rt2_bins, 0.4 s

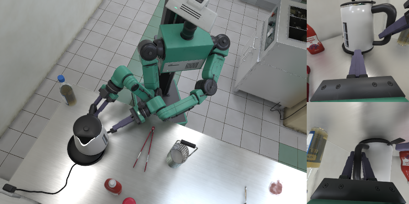R 327 -497 88, 41 -66 -62, 84 54 -2, 22. L 409 -408 59, 30 -93 -21, -95 -31 0, 0. Camera 781 -432 1042, -43 21 -88, 21 97 13

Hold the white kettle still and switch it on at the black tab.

0 142 117 128 128 129 126 254 128 128 128 128 128 128 255
